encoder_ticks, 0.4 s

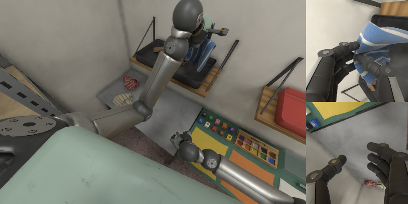R joints 26 37 -78 127 -11 -84 -54, 388 -41 161, 53 10 -84, -73 57 -39, 40, tips 0 -30 145, 23 27 147, 0 28 146, -23 28 147. L joints 45 -9 -20 112 8 -99 6, 672 24 601, 82 -24 -52, -52 8 -85, 0, tips 0 6 143, 23 -4 145, 0 -12 147, -23 -3 145. Torso joints 852. Base. Head 23 54. Camera 122 27 829, 53 23 -81, 39 -92 0
2343,2466,1156,3489,1922,1098,1439,40,0,-30,145,23,27,147,0,28,146,-23,28,147,2559,1951,1818,3326,2133,926,2114,0,0,6,143,23,-4,145,0,-12,147,-23,-3,145,852,0,0,2048,2307,2667

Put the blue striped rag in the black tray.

2343,2466,1156,3489,1922,1098,1438,40,0,-30,144,23,28,147,0,29,147,-23,28,147,2558,1957,1811,3320,2130,911,2115,0,0,1,141,23,-5,145,0,-4,145,-23,-3,145,852,0,0,2048,2305,2666
